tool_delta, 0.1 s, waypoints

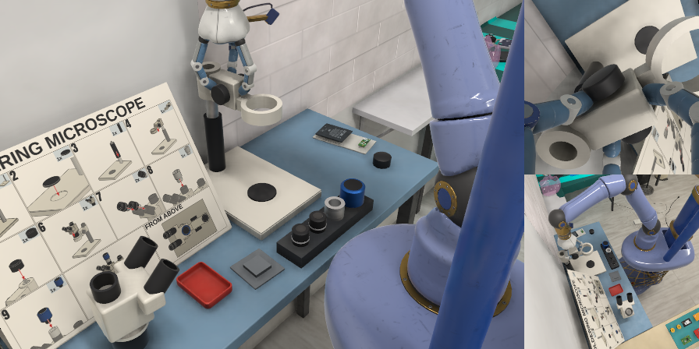R -76 434 897, -1 100 2, -22 2 -98, 48, tips 0 -28 145, 35 19 146, -24 14 145. Base. Camera 678, -1 59 81, 100 2 0

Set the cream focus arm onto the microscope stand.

R500500500500500500485t502521491i454477472m535494481 B500500500
